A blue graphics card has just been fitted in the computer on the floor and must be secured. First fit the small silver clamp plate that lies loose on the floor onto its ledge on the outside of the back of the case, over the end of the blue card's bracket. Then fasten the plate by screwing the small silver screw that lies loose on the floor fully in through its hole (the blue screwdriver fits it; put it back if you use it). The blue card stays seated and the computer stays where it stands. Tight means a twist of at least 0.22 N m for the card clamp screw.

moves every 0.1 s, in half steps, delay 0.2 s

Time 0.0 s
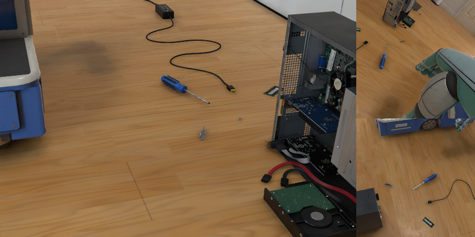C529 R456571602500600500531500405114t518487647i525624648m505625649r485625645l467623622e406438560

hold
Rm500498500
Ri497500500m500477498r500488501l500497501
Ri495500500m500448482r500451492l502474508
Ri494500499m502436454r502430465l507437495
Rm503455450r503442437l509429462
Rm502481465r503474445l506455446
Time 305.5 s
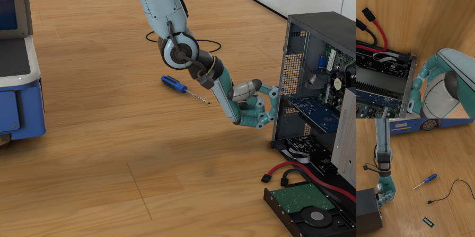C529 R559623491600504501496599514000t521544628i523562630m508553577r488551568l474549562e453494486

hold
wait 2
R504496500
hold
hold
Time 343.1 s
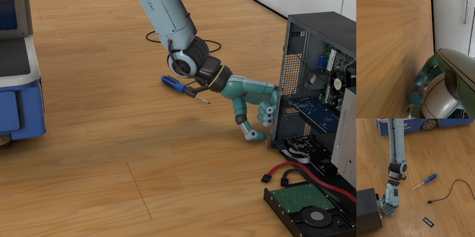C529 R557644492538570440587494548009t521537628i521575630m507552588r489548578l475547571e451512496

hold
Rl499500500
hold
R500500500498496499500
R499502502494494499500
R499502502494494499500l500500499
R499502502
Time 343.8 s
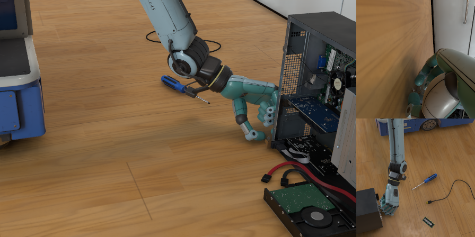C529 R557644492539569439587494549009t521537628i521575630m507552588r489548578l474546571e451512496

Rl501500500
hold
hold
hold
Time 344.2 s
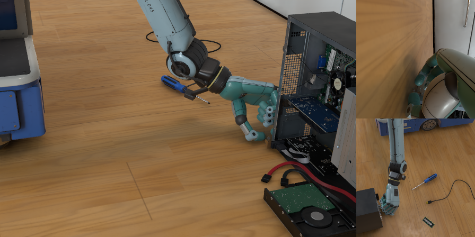C529 R557644492541568439586494551008t520537628i521575630m507552588r489548578l475547571e450513496

R500502500
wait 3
Rt500501500i500498500
Rt501504500i501495500
hold
Ri501495500
Rt500503500i500495500
Ri500495500
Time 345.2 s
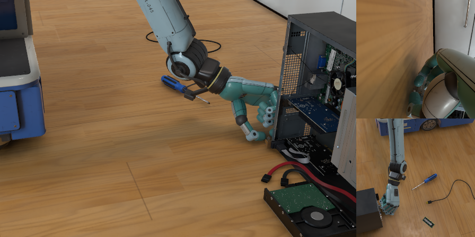C529 R557644492541568439586494551004t520540628i522570630m507552588r489548578l475547571e450513496

Rt500503500i500495500
Rt501504500i501495500
Rt501504500
Rt500504500i500496499
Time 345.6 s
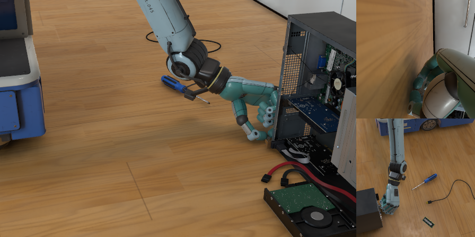C529 R557644492541568439586494551000t520543628i522565630m507552588r489548578l475547571e450513496

Rt500504500
Rt500504500
Rt500500499
Rt500502498i501495498m500500498r499500498l500500498
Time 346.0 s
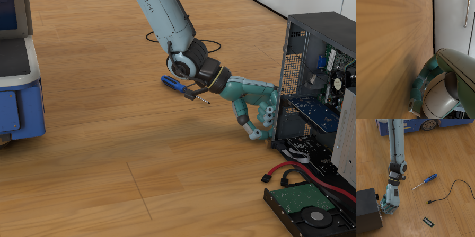C529 R557644492541568439586494551000t521547628i522563630m507552588r489548578l475547571e450513496

Rt500503497i501494497m500500496r499500496l500500497
Rt501504498l501500497
Rm500500496r500500497l501501497
Rm500500496r500500497l501501497
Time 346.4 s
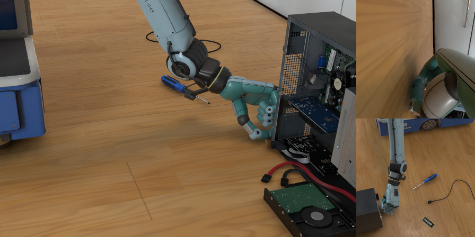C529 R557644492541568439586494551000t520548627i522562630m508552585r488548576l475547569e450513496

R497500501m500500496r500501497l500500497
R497498501m500500496r500501497l500500497
R496496502m500500496r500501497
R497494505m500501497r500501497l500501498
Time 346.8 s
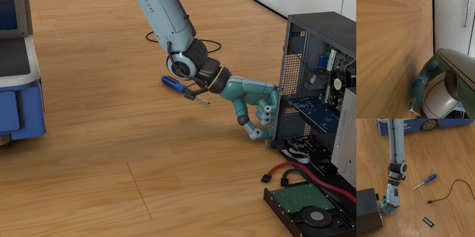C529 R557644492541568439586494551000t521548627i522562630m508552580r488548572l475547565e450513496

Rt500502499i500497498m500501499r500501498
Ri500498499m500500501r500501500l500501500
Rm500500503r500500502l501500502
hold
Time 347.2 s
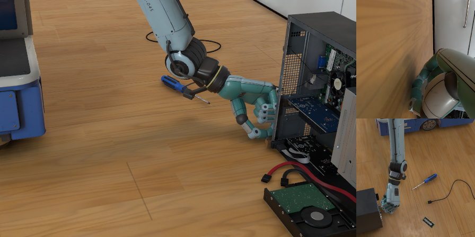C529 R556644493541568439586494551000t521547627i523561630m508553577r488550569l474548563e450512497

R500498500i501497498
hold
Rt501503499i501496498m500500499r500500499l500500499
R499498502r500501498
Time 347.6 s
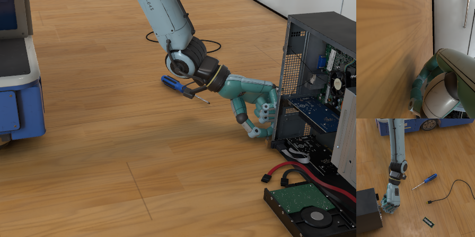C529 R556643493541568439586494551000t521547627i523561630m508553580r488549571l475548564e451511497

R498494503t500499499i499501499m500500501r500500501l500500501
R497490505t500493500i499510500m500501504r500499505l501498503
R496488507t500487502i498515500m499501505l500498507
R494490506t500489502i498514501m499501504r499500504
R497492505t500493500r500500502l500500503
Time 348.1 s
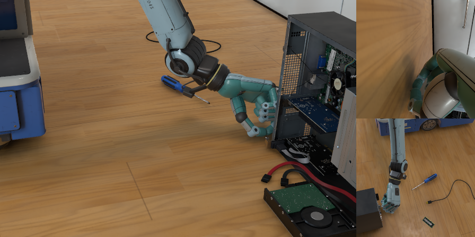C529 R556642494541568439586494551000t521544627i522567629m508553582r488549573l475547566e451510497

R496496502t500498499m500500502r500500502
Rm500500502r500500502
Rr500499502
Rm500499502
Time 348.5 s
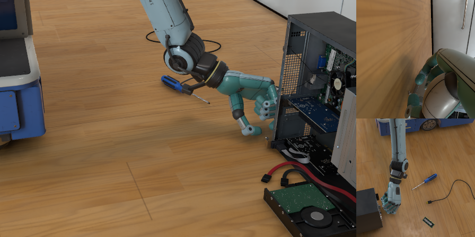C529 R555641494541568439586494551013t521534628i521578630m507553585r488549577l474546570e452508498

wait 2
R500502493494496501500m500499501
R497504486486494503500
R496506479480492506500
R495508478478492505500
